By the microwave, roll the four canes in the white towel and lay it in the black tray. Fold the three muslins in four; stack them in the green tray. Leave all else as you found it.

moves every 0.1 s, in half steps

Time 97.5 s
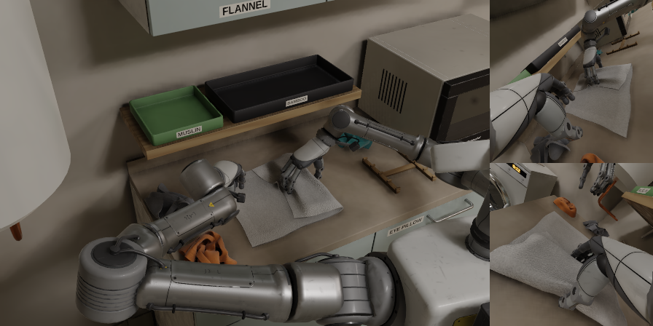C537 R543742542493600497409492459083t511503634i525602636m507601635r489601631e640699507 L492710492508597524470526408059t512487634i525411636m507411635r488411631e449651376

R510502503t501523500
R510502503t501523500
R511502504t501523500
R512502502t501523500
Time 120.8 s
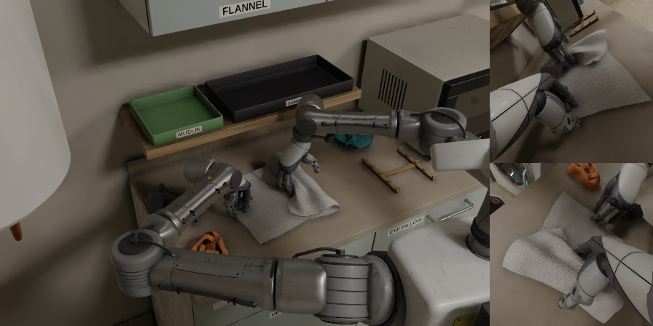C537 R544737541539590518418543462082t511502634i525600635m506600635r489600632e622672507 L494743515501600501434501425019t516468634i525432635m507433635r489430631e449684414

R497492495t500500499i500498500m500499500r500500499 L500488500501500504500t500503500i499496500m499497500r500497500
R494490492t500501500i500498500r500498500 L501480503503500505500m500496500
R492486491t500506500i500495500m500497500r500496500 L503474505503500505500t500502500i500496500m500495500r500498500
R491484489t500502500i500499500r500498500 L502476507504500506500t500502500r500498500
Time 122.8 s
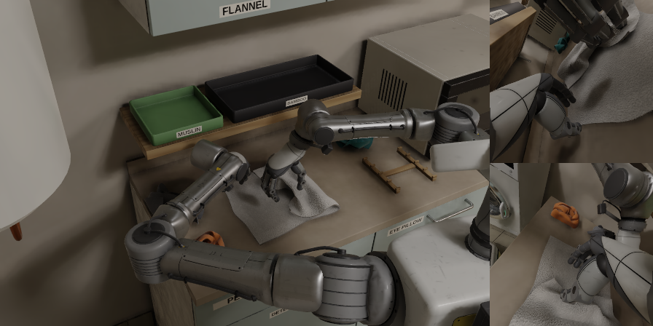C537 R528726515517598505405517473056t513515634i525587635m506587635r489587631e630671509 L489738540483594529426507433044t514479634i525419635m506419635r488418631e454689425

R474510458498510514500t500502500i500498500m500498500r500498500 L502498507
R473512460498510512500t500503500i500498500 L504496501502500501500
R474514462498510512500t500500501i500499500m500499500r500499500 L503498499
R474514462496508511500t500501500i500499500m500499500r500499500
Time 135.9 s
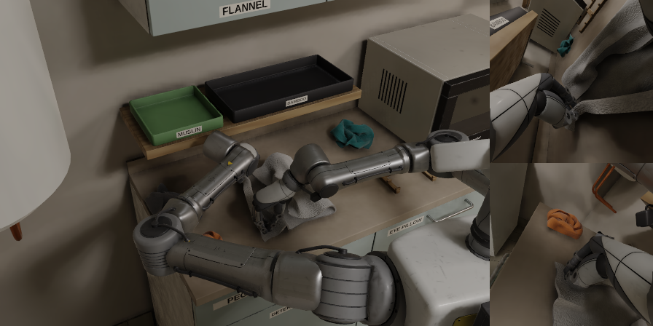C537 R515743498498600500401498488000t518549634i525559636m506553635r489552631e629688507 L497734545481593531426508433001t517456634i525439635m506438636r489445632e457690431

Lt501484494
Ri500493499 Lt501484494
Rt500502500i499494498m500500499 Lt501484494
Rt500499500i499497499m500503500r500504500 Lt501484494
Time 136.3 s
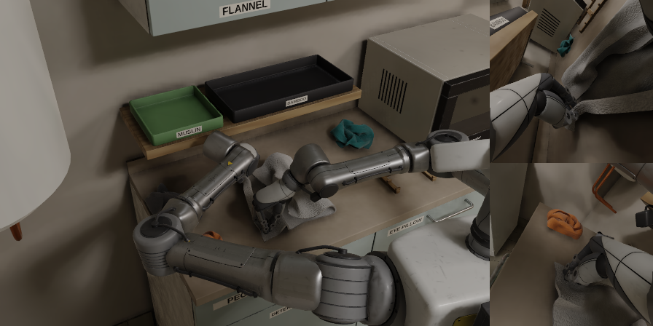C537 R515743498498600500401498488000t518548635i526556636m506553635r489552631e629688507 L497734545481593531426508433001t517456634i525439635m506438636r489445632e457690431

Rt499494500i500503499m500507500r500508500 Lt501484494
Rt499491500i500503499m500510501r500508500 Lt501484494
R503506499t498490500i500506499m500509501r500508500 Lt501484494
Rt498490500i500506499m500507500 Lt501484494
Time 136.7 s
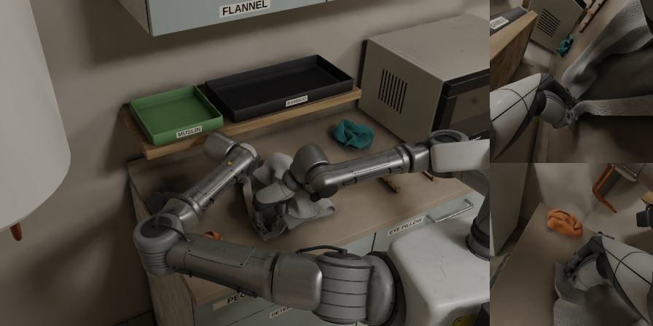C537 R515743498498600500401498488000t518545633i525559635m506560635r489561631e629688507 L497734545481593531426508433001t517456634i525439635m506438636r489445632e457690431

Rt498490501i499506500m500506501 Lt501484494
Rt498490501i499505500 Lt501484494
Rt498487501i499508500m501507501r500503500 Lt501484494
Rt498486501i500508500m501508501r500504500 Lt501484494
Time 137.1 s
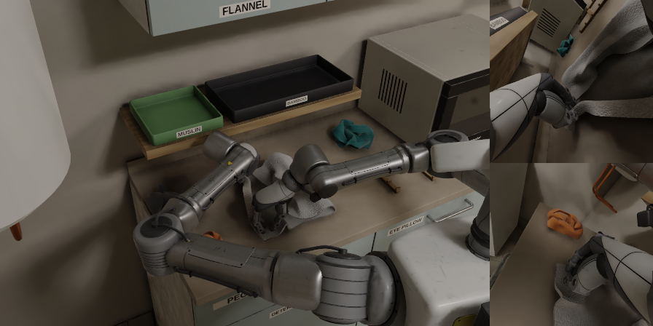C537 R515743498498600500401498488010t517538633i524565634m506564634r489564631e629688507 L497734545481593531426508433001t517456634i525439635m506438636r489445632e457690431

R503504499t497485501i500510501m501510501r500505500 Lt501484494
R500502500t497485502i500509502m500510502r500505500 Lt501484494
R498502499t497483501i500511501m500513502r500507500 Lt501484494
Rt497483501i501511501m500511501 Lt501484494
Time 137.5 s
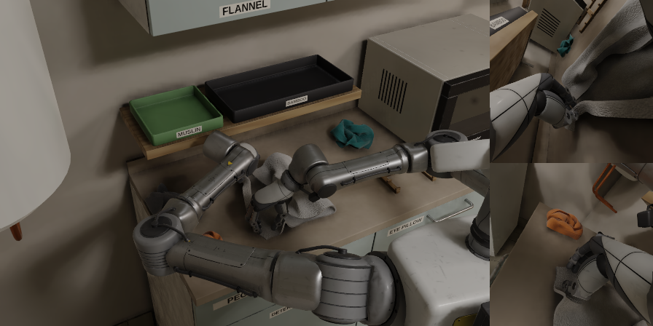C537 R514743498498600500401498488025t515531633i524572635m507572635r489570631e628688507 L497734545481593531426508433001t517456634i525439635m506438636r489445632e457690431

R501502498t497483501i501511500m500512501r500506500 Lt501484494
R501502498499500502500t497485501i501504500m500511501r500505500 Lt501484494
R500502500t497484500m500512501r500507500 Lt501484494
R500502500t498487500i500498500m500506500 Lt501484494
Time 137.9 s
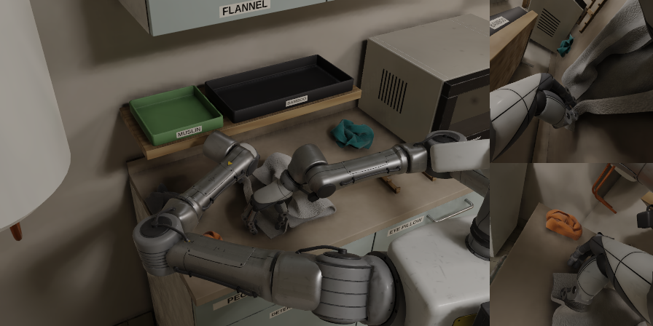C537 R513743498498600500401498488051t513517634i525582635m507585636r489577631e627688507 L497734545481593531426508433001t517456634i525439635m506438636r489445632e457690431

Rt498487500i500502501m499500500r500507500 Lt501484494
R501502498501500503500t499492500m500496500 Lt501484494
Rt499496500i500502500 Lt501484494
R503502497499500504500t500500501 Lt501484494
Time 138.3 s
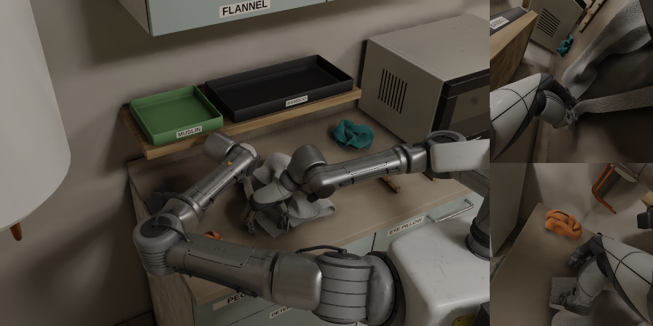C537 R513743498497600500401497488059t512508633i525583636m507584635r489584631e627689507 L497734545481593531426508433001t517456634i525439635m506438636r489445632e457690431

R504504499498500506500t500502501m500499500 Lt501484494
Rt501504501 Lt501484494
R504506499499500504500t501506500 Lt501484494
Rt501507500 Lt501484494
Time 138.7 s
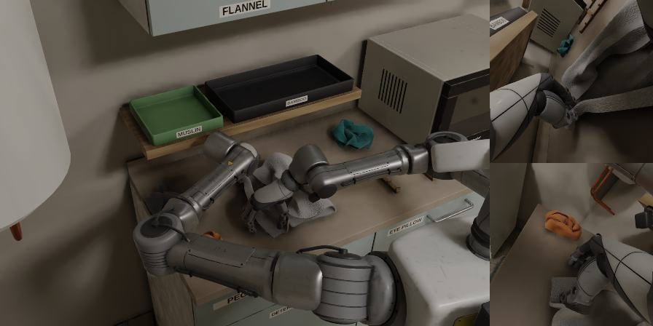C537 R513743498495600499401495488058t512509634i525583635m507583635r489584631e628689507 L497734545481593531426508433001t517456634i525439635m506438636r489445632e457690431

Rt501509500 Lt501484494
Rt502510500 Lt501484494
Rt502512500 Lt501484494
Rt502512500 Lt501484494
Rt502511500 Lt501484494
